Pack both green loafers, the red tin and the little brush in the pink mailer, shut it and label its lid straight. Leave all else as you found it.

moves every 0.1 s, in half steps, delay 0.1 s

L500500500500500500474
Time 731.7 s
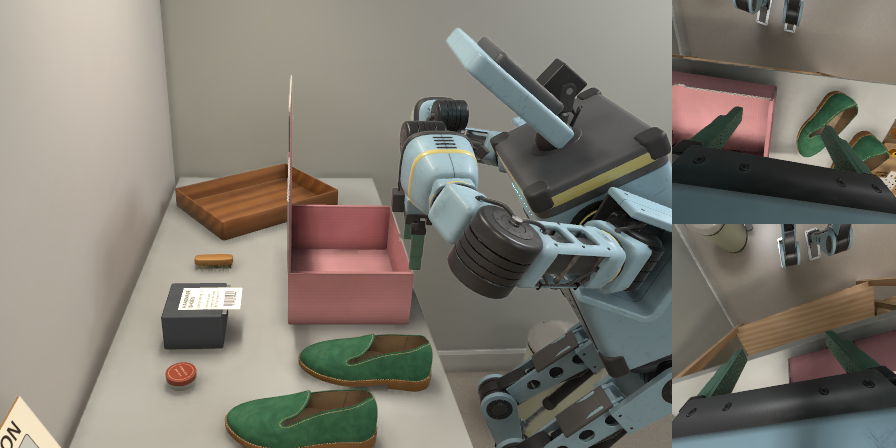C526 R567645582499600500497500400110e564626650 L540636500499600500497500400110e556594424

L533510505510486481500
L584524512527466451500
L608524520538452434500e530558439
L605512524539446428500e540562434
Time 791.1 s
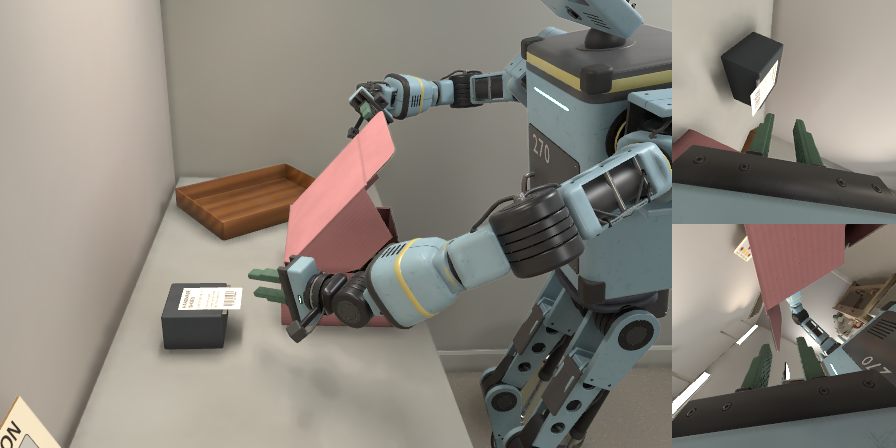C526 R525597588502500400574567501036e595598673 L468644483417519552476403498028e568587424

hold
hold
hold
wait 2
L491538509500502500500
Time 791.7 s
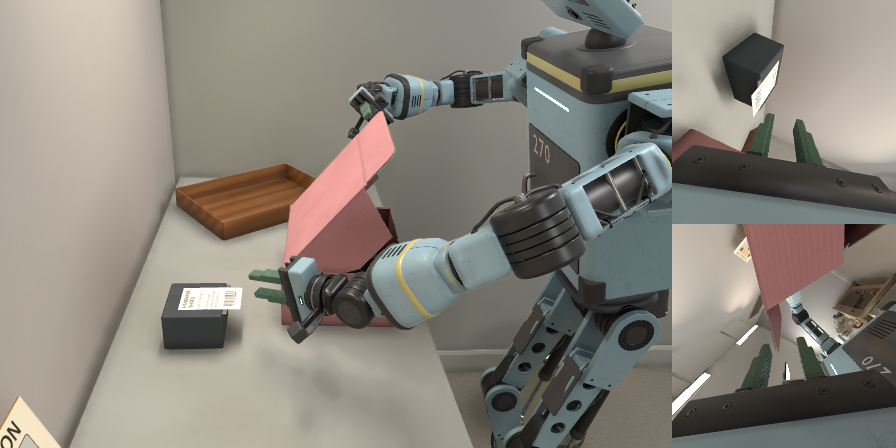C526 R525597588501500400574567501036e595598674 L468644483417519552476403498028e568587424

R498498496500500498490 L478572518
R487486473501498492500 L472574523500502498500
R481470448501498488500 L466546521500502500500
R488476439501498492500 L466524519
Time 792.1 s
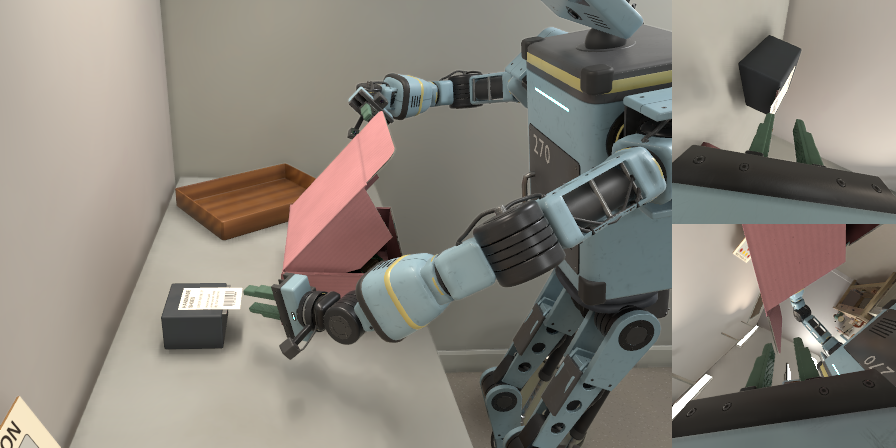C526 R524596585502500400576565502026e593599673 L465655486418519553476403498028e564595432

R497492446500500496474 L468512519500500500472
R501498470 L479504512
R501502490500500500500
hold
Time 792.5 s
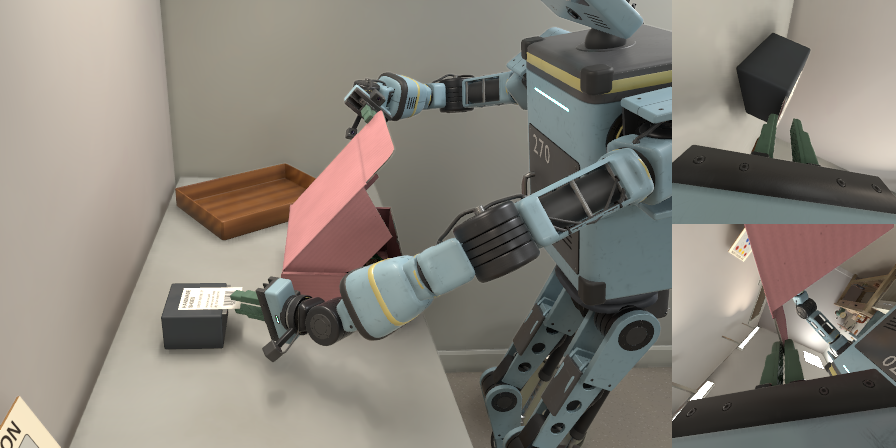C526 R522593575503500400579562502003e587601669 L458659490418519554476403498013e561600442

hold
hold
R504504500500500504500
R516516500499500528500
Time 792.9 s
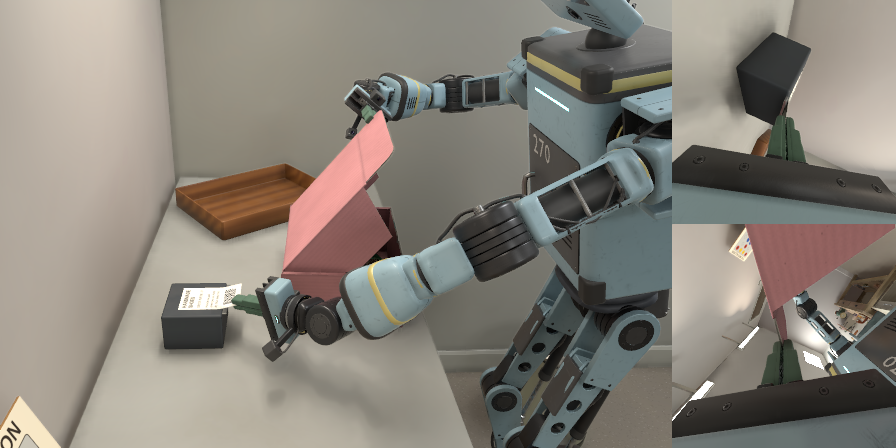C526 R522593575503500400578562502002e587601669 L458659490418519554476403498000e561600442

R530530499499498552500
R534538501498498564500
R532540501499498568500
R530540499499500572500
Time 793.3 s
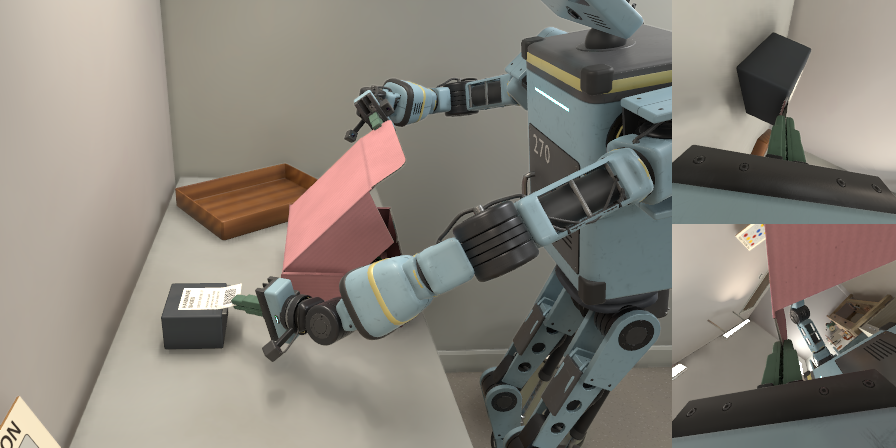C526 R527598575503500400556583501002e591604670 L458659490418519554476403498000e561600442

R528540499499500572500
R524542500499500570500
R522544500499498570500
R518542498499498570500
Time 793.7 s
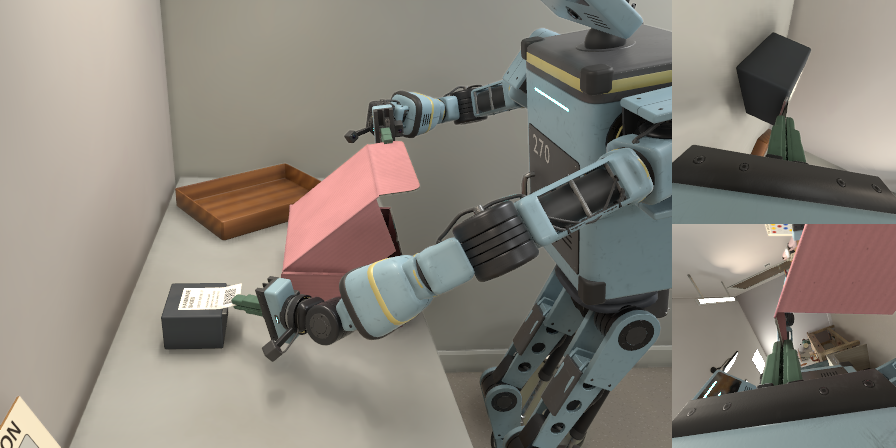C526 R533607575502500400508600500002e598609670 L458659490418519554476403498000e561599442

R516542498499498570500
R512544499499498570500
R508544497499498570500
R504542498499498570500
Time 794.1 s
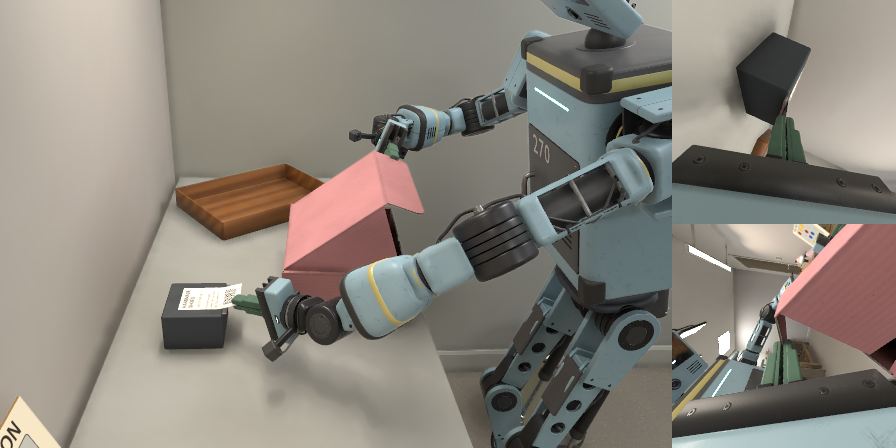C526 R536617575501500400459591500002e603617668 L458659490418519554476403498000e561599442

R502540498499498570500
R500538498499498570500
R498536496499498570500
R496536496499498570500
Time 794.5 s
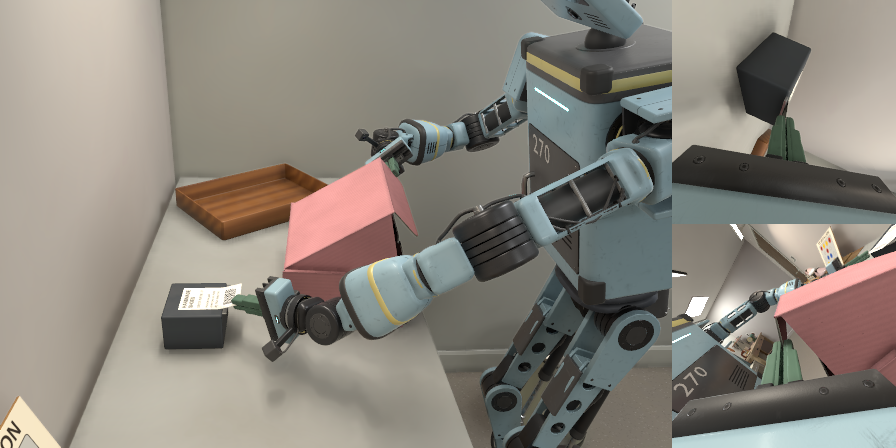C526 R536625575502500400420560499002e605626662 L458659490418519554476403498000e561599442

R496536496500498564500
R500534498501498548500
R508536499501498530500
R510536499500498522500
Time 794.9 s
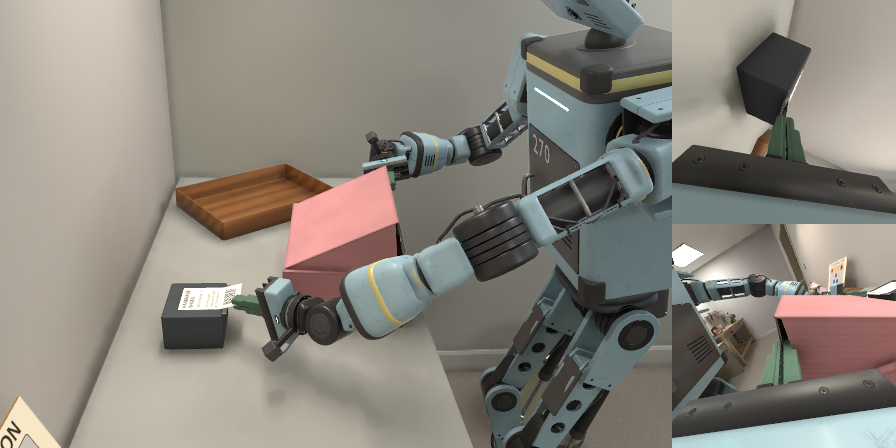C526 R535633575501499400402520498002e607633656 L458659490418519554476403498000e561600442

R510536499502498520500
R510538499502498518500
R508536499501498514500
R506522497
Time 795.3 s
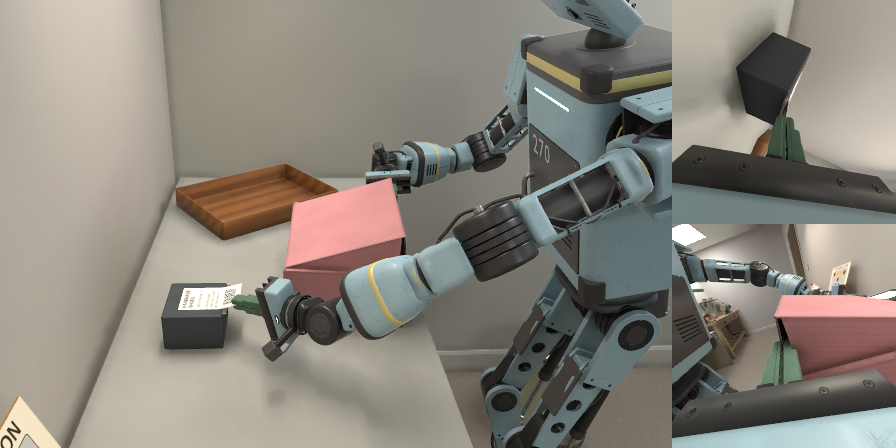C526 R537641575502500400400507498002e610636654 L458659490418519554476403498000e561599442

hold
hold
R502498500502498504500
hold
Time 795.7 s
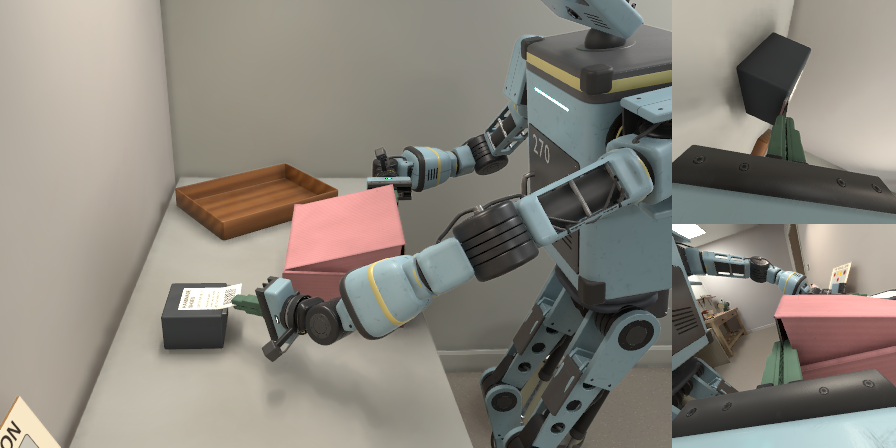C526 R537644575501500400400504499002e610637653 L458659490418519554476403498000e561600442

R500500500
R502506500
R504510500500498504510
R504510500502498502507
hold
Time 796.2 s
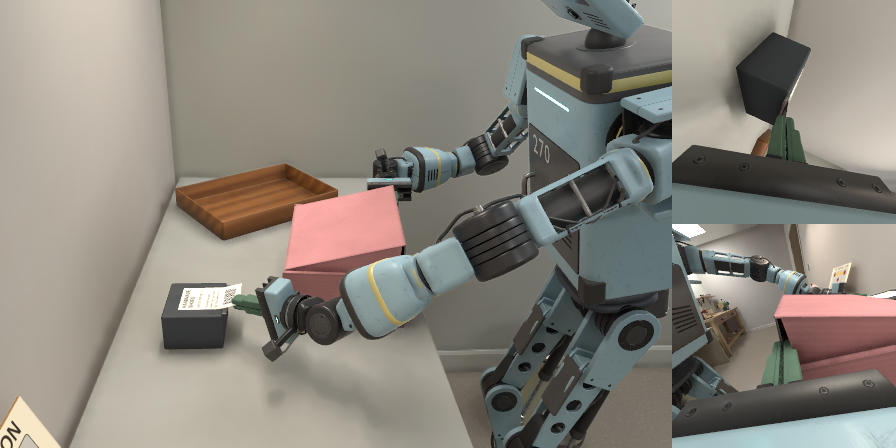C526 R538645575501499400400503499005e611637652 L458659490418519554476403498000e561599442

hold
R500500504
R499500528
R497500555
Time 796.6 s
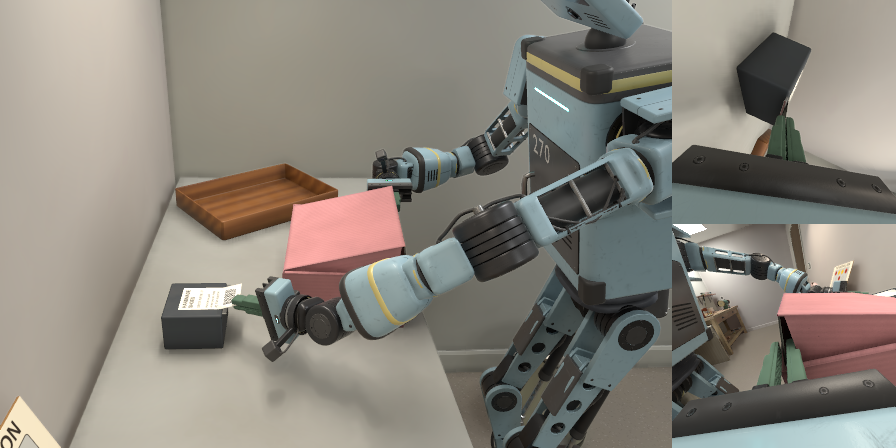C526 R538645575502500400400503498009e610637653 L458659490418519554476403498000e561600442

R498500566
R496494561502500500500
R483460530522506498500
R469426493544512498500
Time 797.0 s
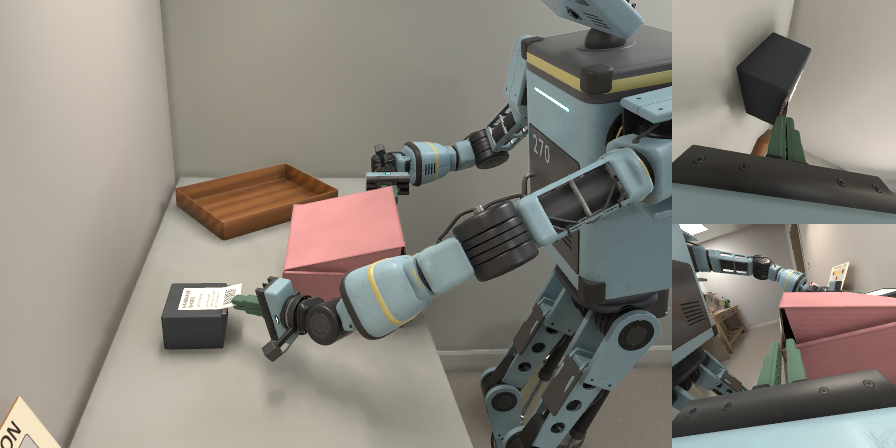C526 R537645588502501400400503498009e612634657 L458659490418519554476403498000e561600442

R463418469554516497500
R464434457554516495500
R468460441554516495500
R471482424554516497500
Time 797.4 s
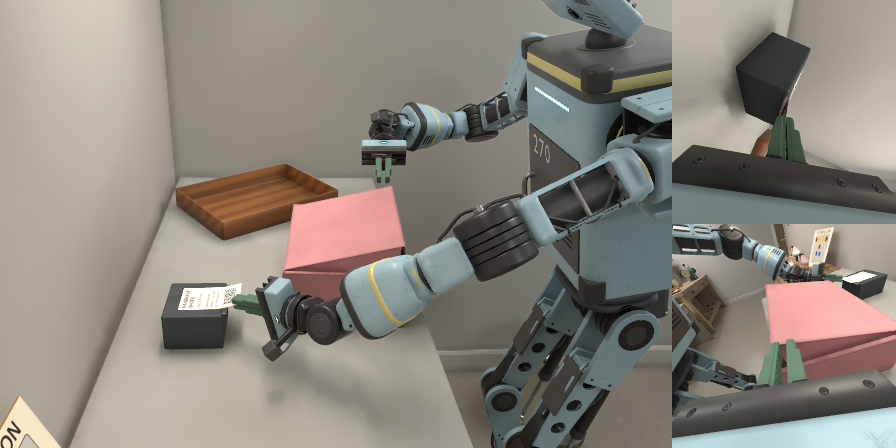C526 R531630583493536407401505510009e603617668 L458659490418519554476403498000e561600442

R473500410554516497500
R479508408552516497500
R493518432540512498500
R509530465524508500500
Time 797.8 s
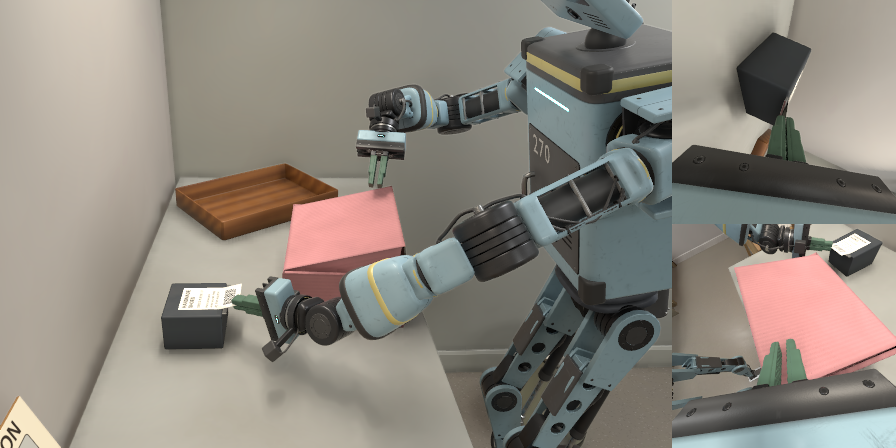C526 R525629565485569429402502522009e582613659 L458659490418519554476403498000e561600442

R517550488510504499500
R520560498
R516562500
R510558501
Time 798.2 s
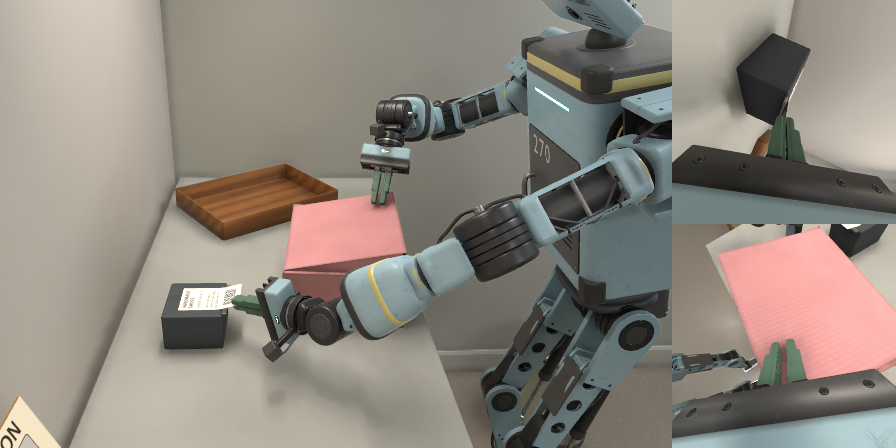C526 R528638560483577438403500526009e579616655 L458659490418519554476403498000e561600442

R506548501
R504538502
R502522500
R496504500502500500491
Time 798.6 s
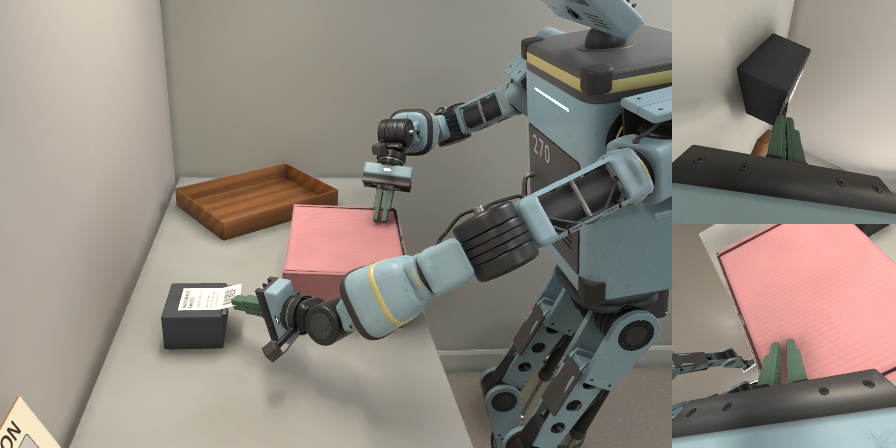C526 R529648560483576438403499526009e583620655 L458659490418519554476403498000e561600442

R464478501
R426450501
R407432499
R407430499
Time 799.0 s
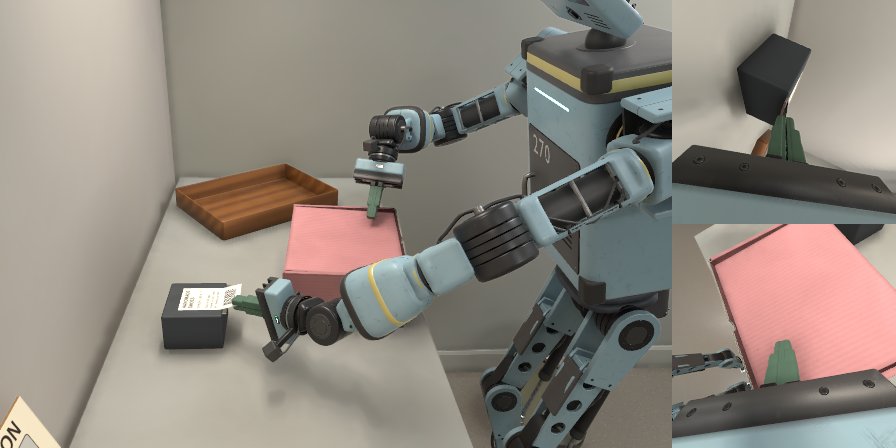C526 R521644560483577438403499526000e578618653 L458659490418519554476403498000e561600442

R411432498
R418436500
R448460499
R482486500
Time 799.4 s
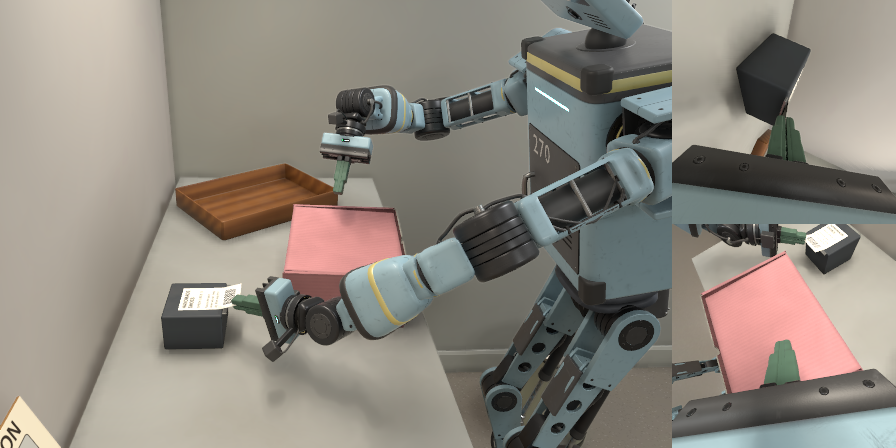C526 R502629560483577438403500526000e565611644 L458659490418519554476403498000e561600442

hold
hold
L504478500
L508454497e503462468
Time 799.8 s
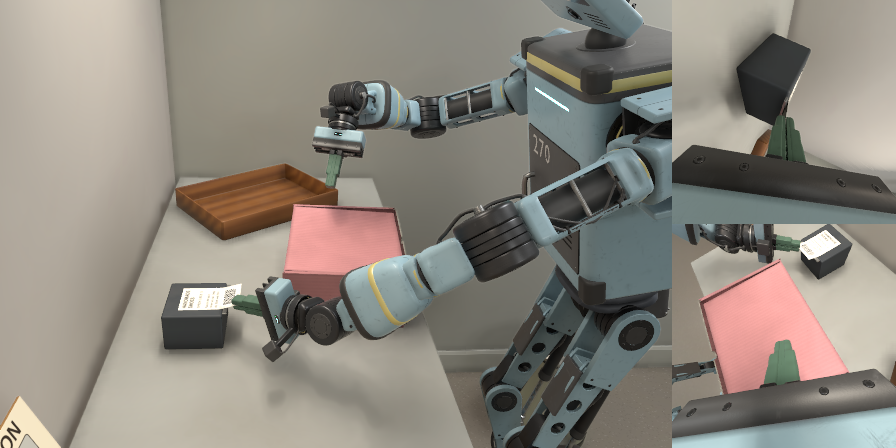C526 R500627560483577438403499526000e564610643 L458659490418519554476403498000e561600442

L511430493e508446455
L513418493e513442450
L513412493e517442448
L516416496e518446454
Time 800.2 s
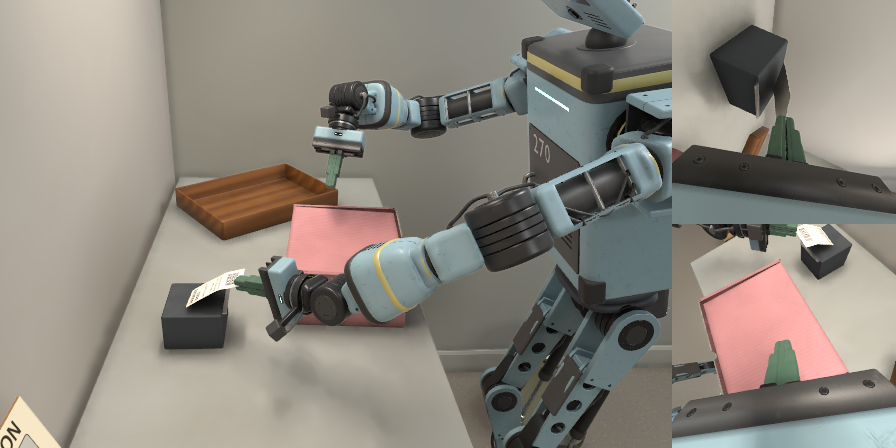C526 R500627560483577438403499526000e564610643 L460645489418519553476403498000e563589433

L527440507500502498500e519458464
L542468522500502498500e518470474
L562514540501504494500e509488487
L576548557501504492500e505510491
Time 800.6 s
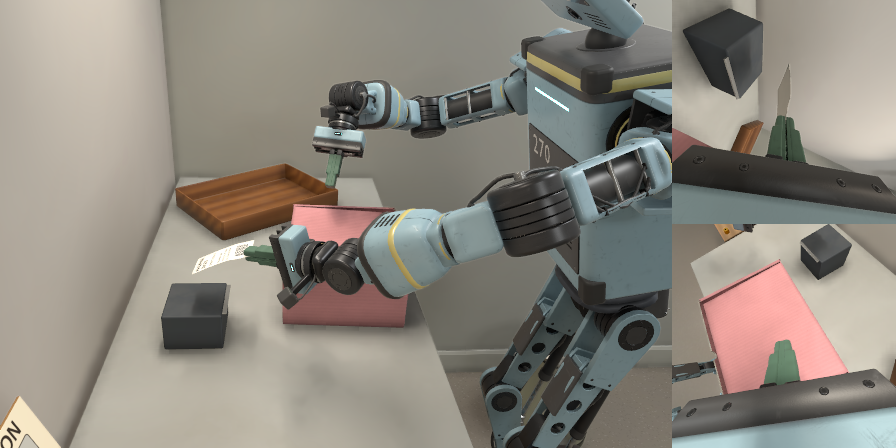C526 R500627560483577438403499526000e564610643 L466632490418520553475403499000e567580425

L585546568501504492500e500510498
L590526576499504490500e500502500
L592502584499504490500
L595492585501504490500e493488511
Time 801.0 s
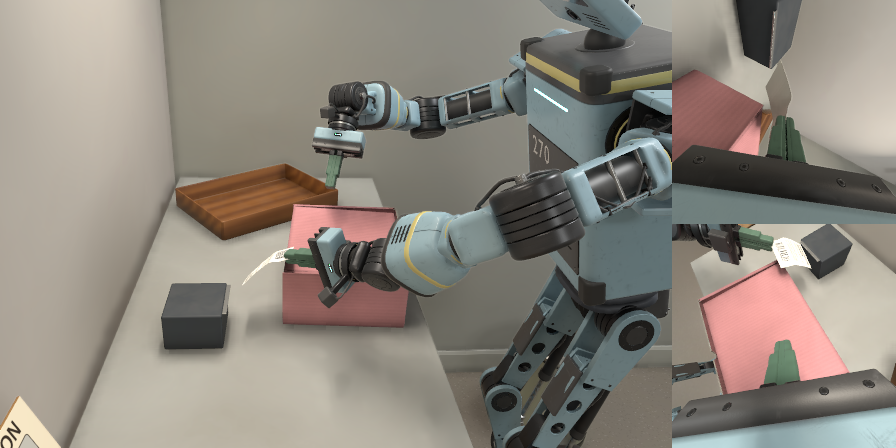C526 R500627560483577438403499526000e564610643 L484640503421526555469405499000e567581424

L597482587501504492500
L597478585501504490500
L595470585499506490500
L586462578499504492500e472462545
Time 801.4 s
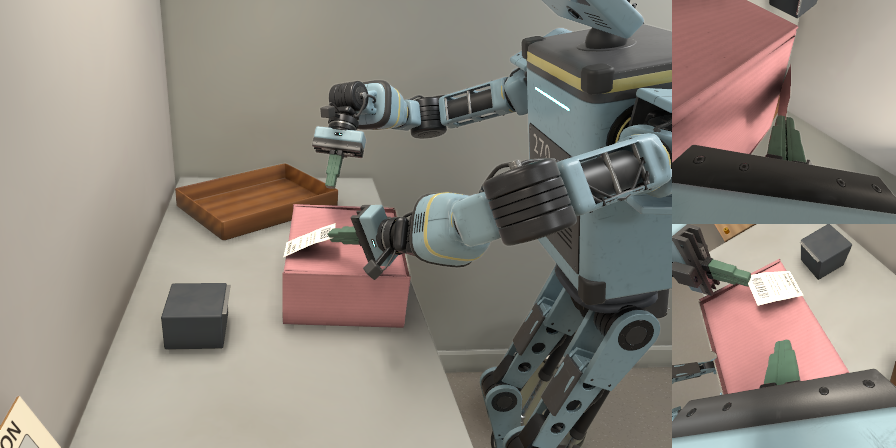C526 R500627560483577438403499526000e564610643 L505637521424531557462408499000e564577428

L566476560501502494500e476476541
L546504540501502494500
L522534520
L507550505
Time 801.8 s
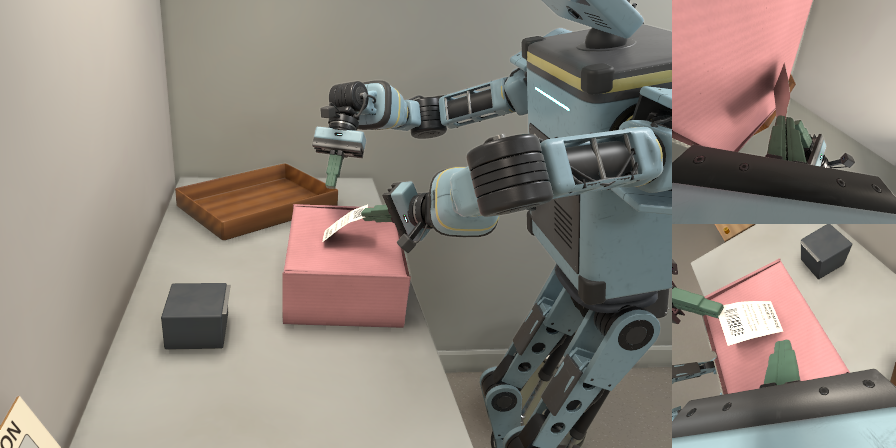C526 R500627560483577438403499526000e564610643 L520633534427535559457410500000e559573436

L500538500
hold
hold
hold
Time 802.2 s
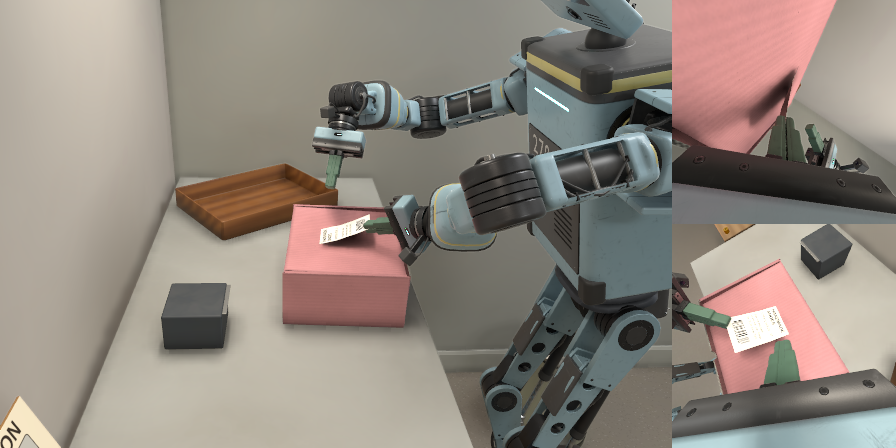C526 R500627560483577438403499526000e564610643 L521640535428535559456410500000e559579437

hold
hold
L498500498
hold
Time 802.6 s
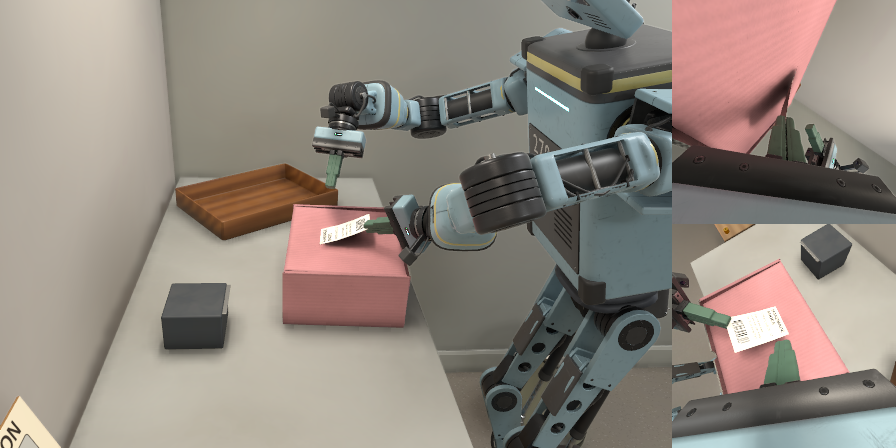C526 R500627560483577438403499526000e564610643 L521640535428535559456410500000e559579437

hold
hold
R496522462
R495546422
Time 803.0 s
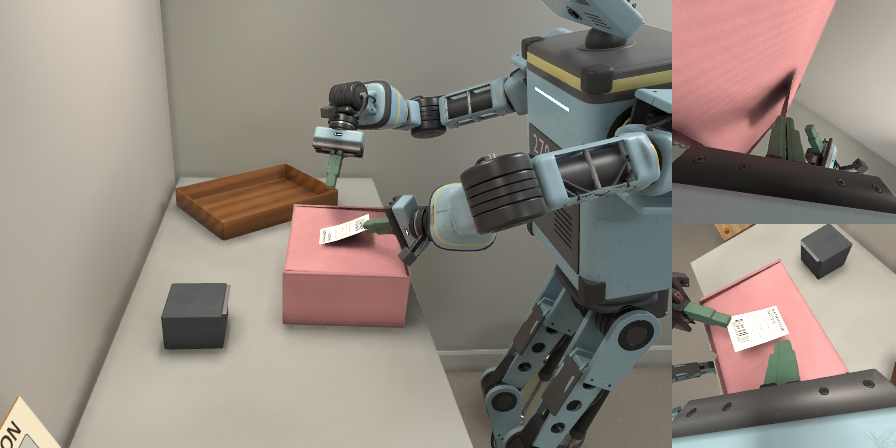C526 R500627560483577438403499526000e564610643 L521640535428535559456410500000e559579437

R495556406
R496552414500500500500
R497554444
R500554474
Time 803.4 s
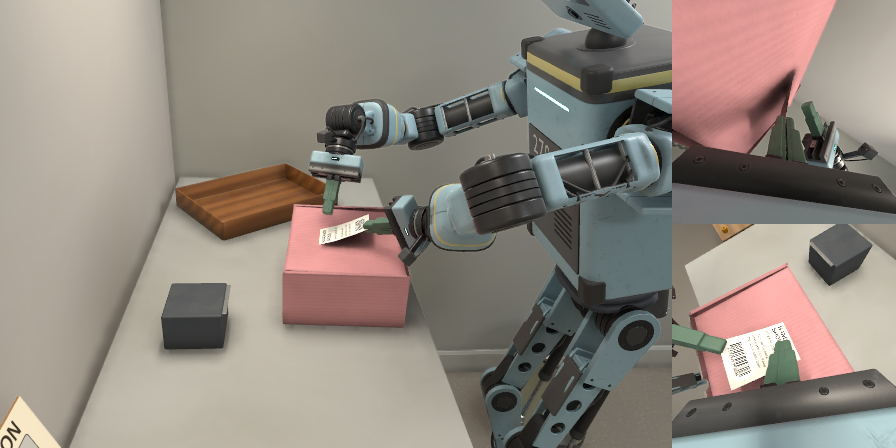C526 R499638542484577438403500526000e560615630 L521640535428535559456410500000e559579437

R501546492
R500532498 L500500500
R500518500
hold
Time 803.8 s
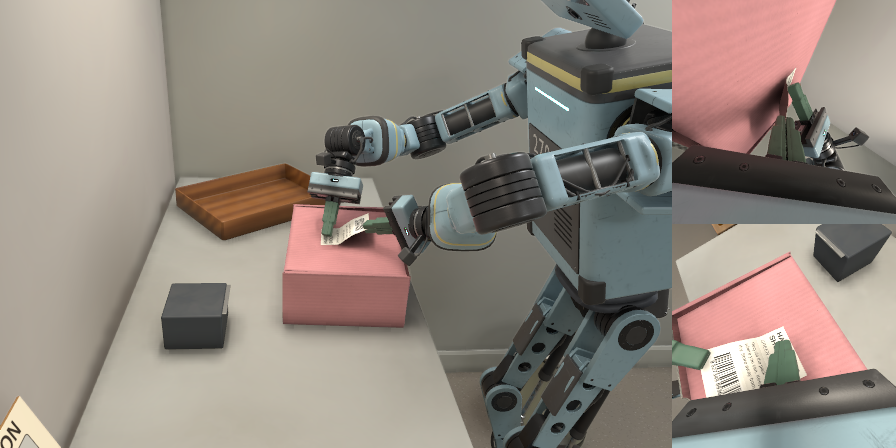C526 R499647539484576438403500526000e561619627 L521640535427535559456410500000e559579437

hold
R498510502502500500500
L500500500500500500500
hold
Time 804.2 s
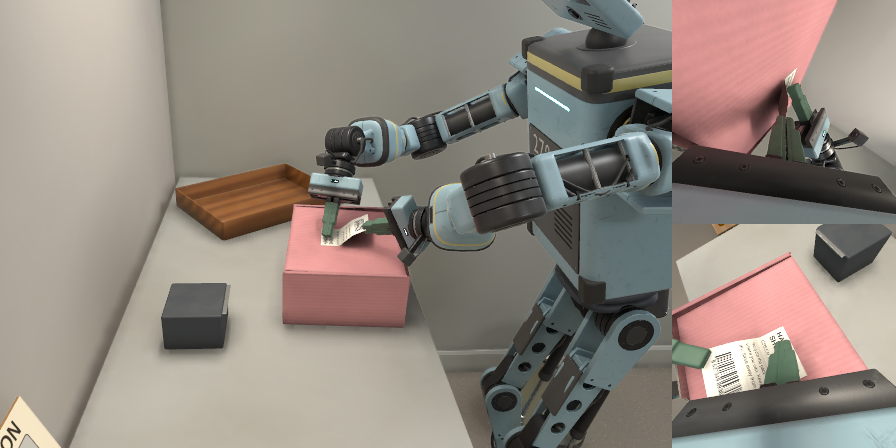C526 R499647539483576437403500525000e561619627 L520641535427536559456410500000e559579437

hold
hold
L500500500
hold
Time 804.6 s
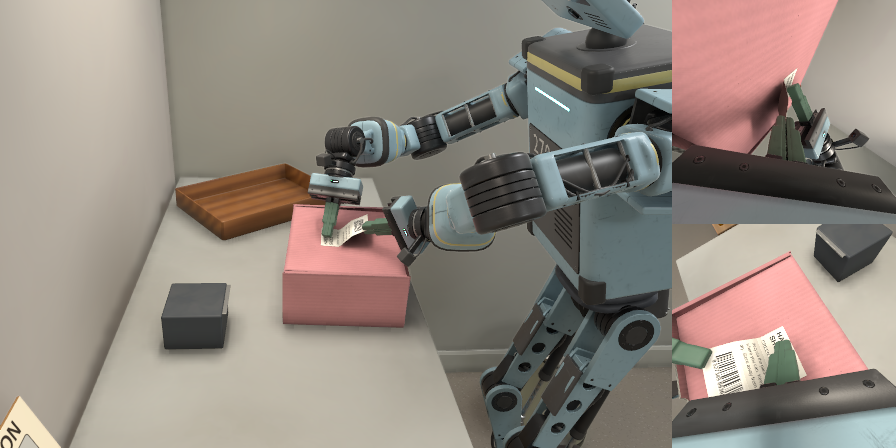C526 R499647539483576437403500525000e561619627 L520641535427536559456410500000e559579437

hold
hold
L498500500500500500510
L498500500500500500508
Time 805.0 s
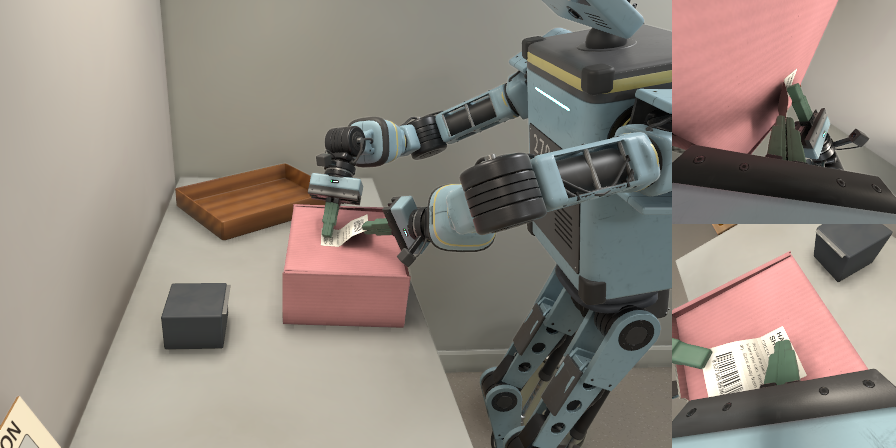C526 R499647539483576438403500525000e561619627 L520641535427536559456410500000e559579437

hold
L509492493
L524482482500502500500
L534474475
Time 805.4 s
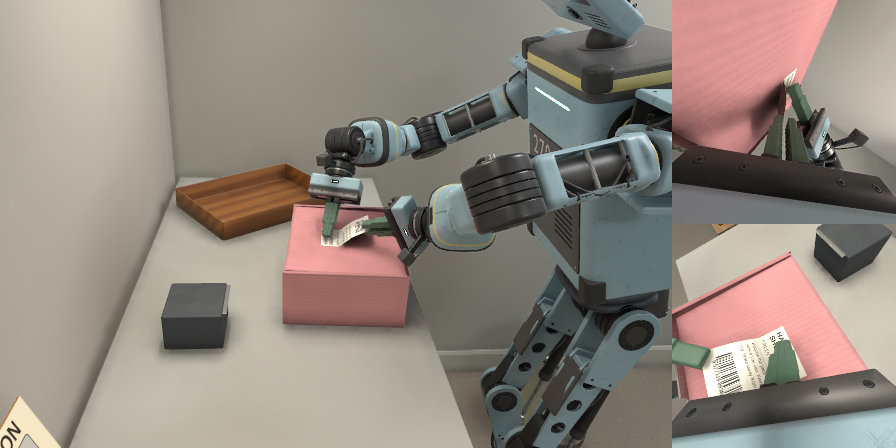C526 R499647539483576437403500525000e561619627 L521640535427536559456410500006e559579437

L534476473e524500459
R498500502 L507480463e531502451
R498486502 L467484449e535488448
R514480503 L440484439e535476450
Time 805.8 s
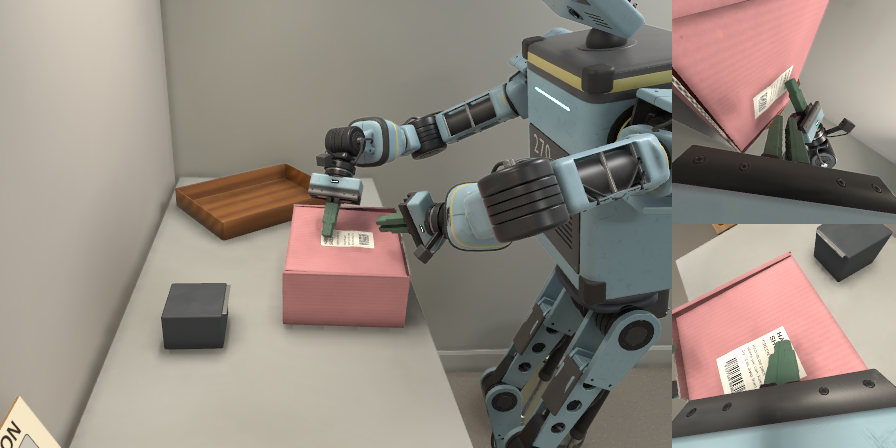C526 R499647539483576438403500525000e561619627 L527635528428536559456410501006e564578428

R542484502 L436484436e536476454
R544506502 L437486434e534482461
R522522500 L437484434e533486465
R504524500 L438486436e529492471
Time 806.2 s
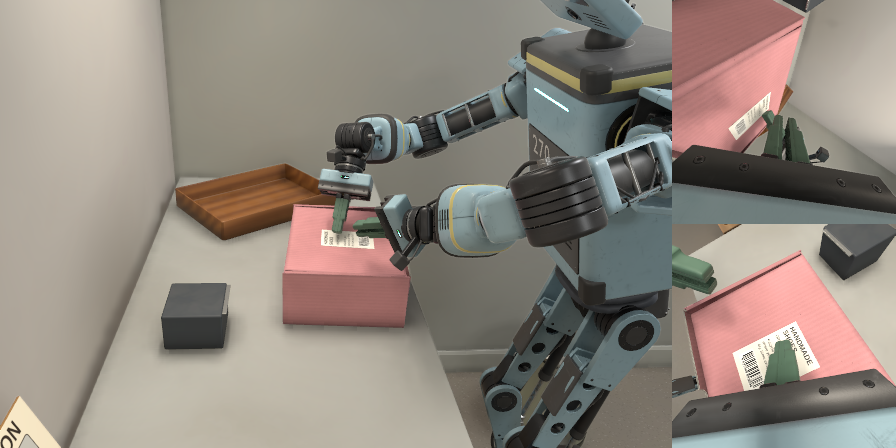C526 R505645539483577438403499526000e563620631 L512631513428536559456410501006e574572416

L438488436500500500540e526496475
R500498500 L453482452500500502540e519494484
R500484500 L480482478500500500540
R516478498 L496484496500500500529
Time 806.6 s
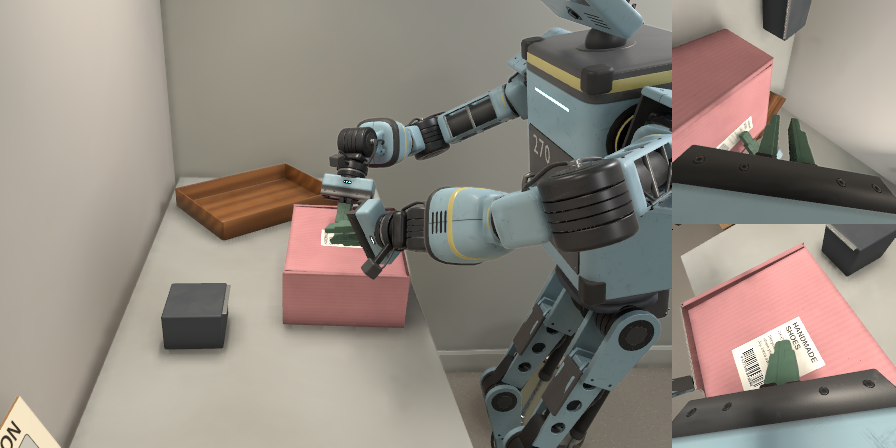C526 R506647539483577438403500526000e564621631 L501629502428536559456410501021e577571412

R542486500
R544508502 L502500502
R522524500
R504526500
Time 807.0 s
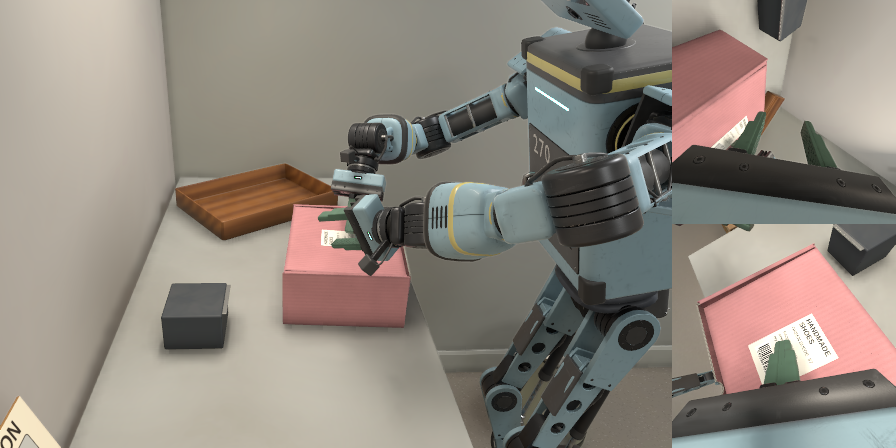C526 R512645539483577438403499526000e565621634 L500627502428536560456410501050e578570412

hold
R498496500
R498482500
R514476501
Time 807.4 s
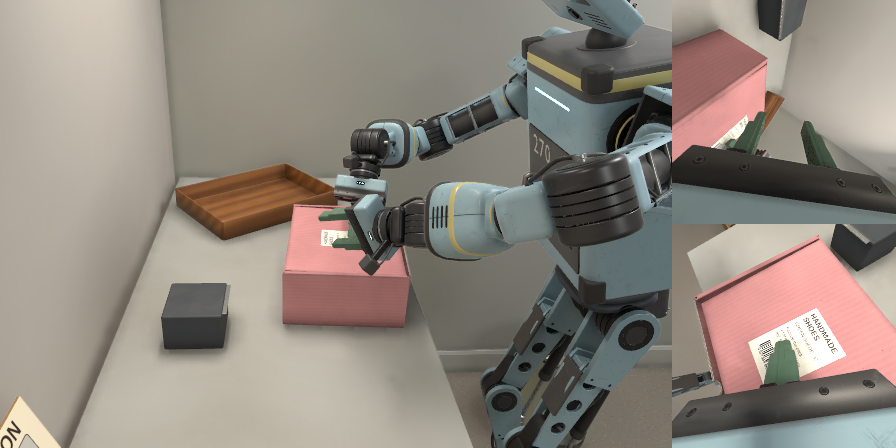C526 R513648539483577438403500526000e566622634 L500627502428536559456410501050e578570412

R542486500
R544510500
R524526500
R506526499
